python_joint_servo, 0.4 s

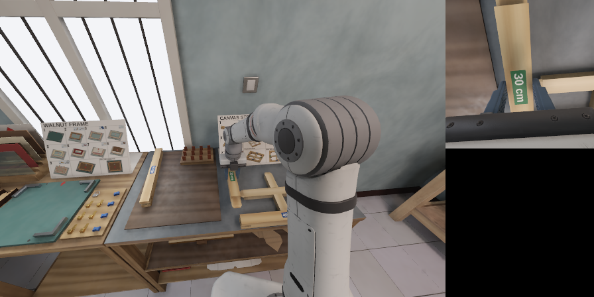R joints -26 18 108 0 54 10, 490 210 100, -1 0 -100, 27 -96 0, 39. Torso joints 412. Base. Camera 9 165 618, 79 15 -60, 18 -98 0
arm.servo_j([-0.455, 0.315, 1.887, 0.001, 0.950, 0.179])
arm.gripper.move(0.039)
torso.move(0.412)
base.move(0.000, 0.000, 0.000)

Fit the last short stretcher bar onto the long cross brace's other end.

arm.servo_j([-0.434, 0.345, 1.928, -0.005, 0.879, 0.163])
arm.gripper.move(0.030)
